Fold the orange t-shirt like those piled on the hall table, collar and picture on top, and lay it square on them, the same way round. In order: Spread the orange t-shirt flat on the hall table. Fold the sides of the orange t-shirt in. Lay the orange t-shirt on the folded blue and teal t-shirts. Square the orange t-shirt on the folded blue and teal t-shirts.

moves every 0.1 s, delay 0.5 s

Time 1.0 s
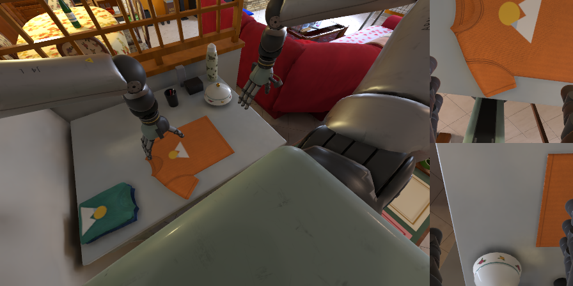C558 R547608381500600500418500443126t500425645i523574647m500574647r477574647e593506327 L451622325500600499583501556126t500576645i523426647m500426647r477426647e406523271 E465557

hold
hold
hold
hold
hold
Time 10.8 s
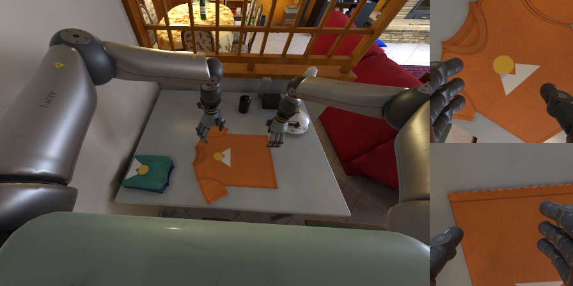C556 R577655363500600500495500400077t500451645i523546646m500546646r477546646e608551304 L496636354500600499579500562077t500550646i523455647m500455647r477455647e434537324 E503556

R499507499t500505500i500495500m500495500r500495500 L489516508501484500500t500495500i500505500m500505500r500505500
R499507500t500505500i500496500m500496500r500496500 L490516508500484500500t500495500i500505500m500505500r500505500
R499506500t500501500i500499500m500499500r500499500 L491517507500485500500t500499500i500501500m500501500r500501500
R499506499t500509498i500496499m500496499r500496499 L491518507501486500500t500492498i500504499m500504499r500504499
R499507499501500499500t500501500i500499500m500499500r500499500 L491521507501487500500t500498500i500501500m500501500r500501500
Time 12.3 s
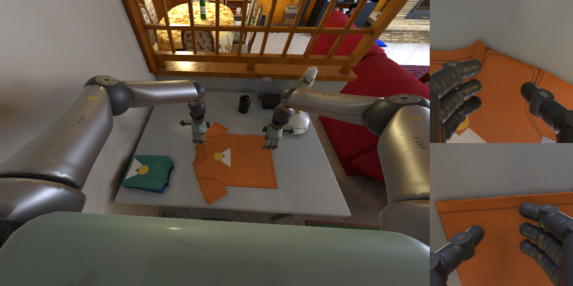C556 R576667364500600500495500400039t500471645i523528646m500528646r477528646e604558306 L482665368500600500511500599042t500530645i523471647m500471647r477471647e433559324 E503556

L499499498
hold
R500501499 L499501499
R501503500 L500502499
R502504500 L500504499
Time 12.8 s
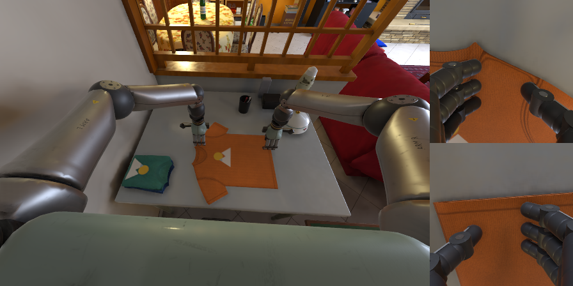C556 R576668364500600500495500400041t500470645i523529647m500529647r477529647e604558306 L481668369500600500505500600042t500530645i523471647m500471647r477471647e433561323 E503556

R502504500 L500505499
R502505501 L500505499500500501500
R502504501 L500504499
R502504500499500501500 L500504499
R501503500 L500503499
R500501499500500500500 L500501499
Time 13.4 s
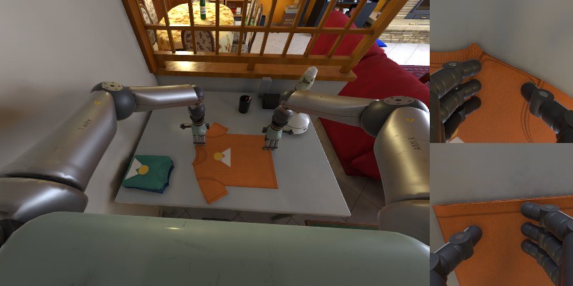C556 R577670364500600500495500400041t500470645i523529647m500529647r477529647e604560306 L481670369500600500505500600042t500530645i523471647m500471647r477471647e434562323 E503556

hold
hold
hold
hold
hold
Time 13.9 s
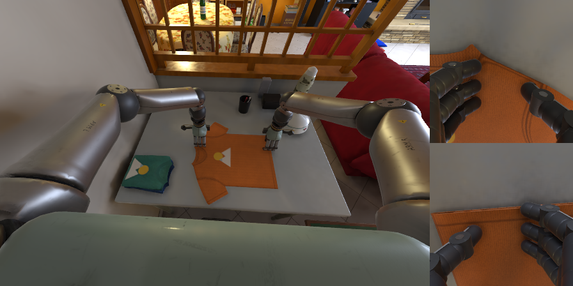C556 R578672365500600499495499400041t500470645i523529647m500529647r477529647e602561306 L482672369499600500505500600042t500530645i523471647m500471647r477471647e436563323 E503556

L499498498
R499499499
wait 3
L499500499
R499501499 L499502499
R499502499 L500503498
R500502498 L500502498
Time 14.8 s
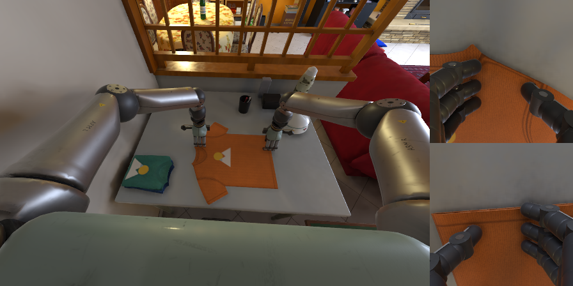C556 R578672365500600500495499400041t500470645i523529647m500529647r477529647e602561306 L482672369499600500505500600042t500530645i523471647m500471647r477471647e436563323 E503556

R500502498 L499502499
R499503499 L499503499
L499503499
R500502498t500499500 L499503499
L499503499
L499503499i500501500m500501500r500501500
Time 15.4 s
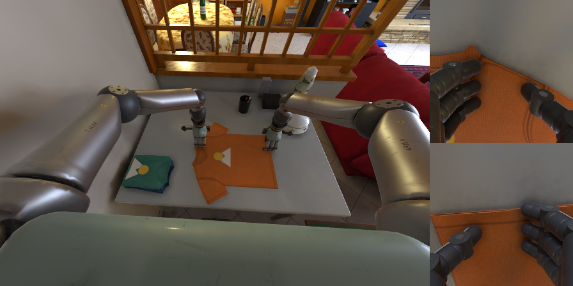C556 R578673365500600500495500400041t500470645i523529647m500529647r477529647e602562307 L482673369499600500505500600042t500530645i523471647m500471647r477471647e436564323 E503556

Rt500499500i500501500
R500503499
Rm500501500r500501500 L499503499501500500500
hold
L499502500
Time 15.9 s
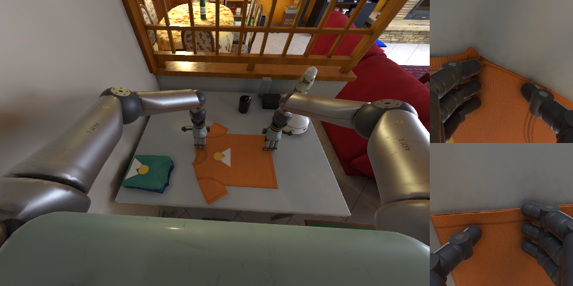C556 R578673366500600500495500400041t500470645i523529647m500529647r477529647e602562307 L482675369500600500505501600042t500530645i523471647m500471646r477471646e437565324 E503556

Rt500498500
hold
hold
Rt500499500
Rt500507499i500497500m500496500r500496500 Lt500493499i500503500m500503500r500503500
Rt500515497i500493499m500492499r500492499 Lt500487497i500507499m500506499r500506499
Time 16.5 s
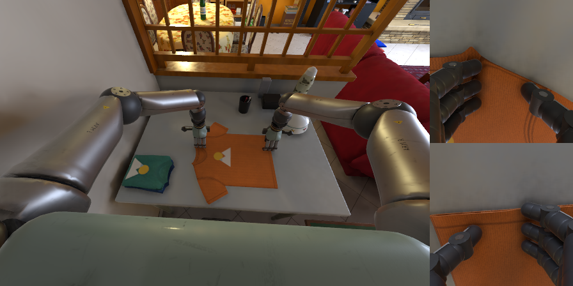C556 R578673366500600500495499400042t500469645i523529646m500529646r477529647e601562307 L482675370500600500505500600042t500530645i523471647m500471646r477471646e437565324 E503556

Rt500521494i500489498m500489498r500489498 Lt500484495i500509498m500509498r500509498
Rt500523491i500486497m500486496r500486496 Lt500482494i500511498m500511498r500511498
Rt500514495i500490498m500490498r500490498 L499502499t500489497
Rt500503500i500496500m500495500r500495500 Lt500497500i500504500m500504500r500504500
R500501498t500495504m500499501r500500501 Lt500503503m500501501r500501501
Rt500493505i500501502m500501502r500501502 L499502499t500505503i500500501
R500502499t500494504i500502502 Lm500499501
R500503499t500495503m500502502r500502502 Lt500504502i500499501r500499501
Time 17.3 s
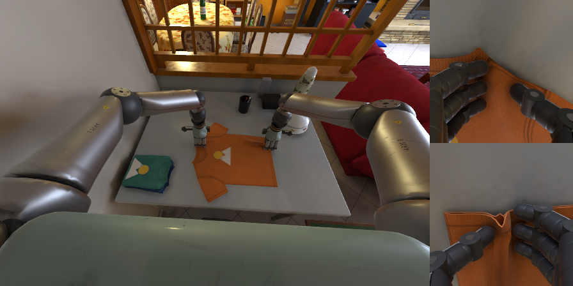C556 R578674366500600499495499400009t500490638i523517644m500517644r477517644e601562307 L482675369500600500505500600015t500513640i523481645m500481645r477480644e437565323 E503556

Rt500496502 L499503499m500499501
Rt500496502r500502501 Lt500503501m500498501r500498501
R500503498t500494502i500504502m500504501r500505501 Lt500505501i500497501m500497501r500497501
Rt500491502i500507502m500507501r500507501 Lt500508502i500495502m500495502r500495502
Rt500490502i500508502m500508501r500508501 Li500494502m500494502
